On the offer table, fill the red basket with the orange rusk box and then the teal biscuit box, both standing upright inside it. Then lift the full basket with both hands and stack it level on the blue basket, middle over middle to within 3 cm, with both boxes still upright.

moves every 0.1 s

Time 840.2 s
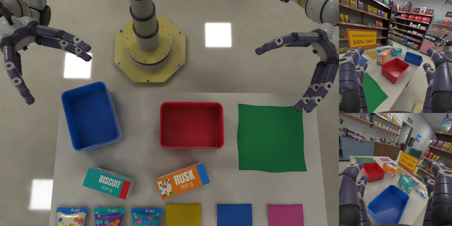C580 R408688317575507434438470427202t529383735i529616735m471616735r471384735e328785428 L593694315419507442442479578202t529617735i529383734m471383734r471617734e635762452

Lt500499500i500501500m500501500r500499500
L498501498t500488500i500512500m500512500r500488500
L495502494500500499500i500512500m500512500r500488500
L489504488501501497500t500490500i500511500m500511500r500489500
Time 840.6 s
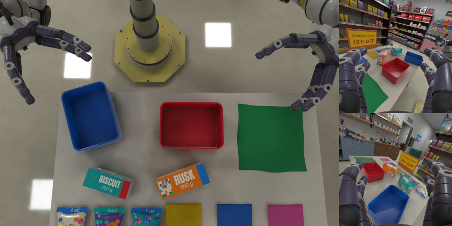C580 R408688317575507434438470427202t529383735i529616735m471616735r471384735e328785428 L592695313419508442442480579185t529605735i529395735m471395735r471605735e636762451

L483506482501502495500t500494500i500511500m500511500r500489500
L477509474501502493500t500495500i500511500m500511500r500489500
L471513468502502492500t500494500i500511500m500511500r500489500
L467514464502502491500t500493500i500511500m500511500r500489500
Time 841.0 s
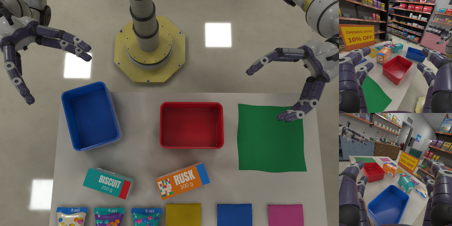C580 R408688317575507434438470427202t529383735i529616735m471616735r471384735e328785428 L581699301418518446444483581164t529598735i529408735m471408735r471592735e642756442

L465514462502502490500t500492500i500511500m500511500r500489500e522470471
L465514461502503490500t500492500i500510500m500510500r500490500e522467468
L465515461501503490500t500492500i500504500m500504500r500496500e520464465
L466514463501502491500t500491500i500503500m500503500r500497500e517465465
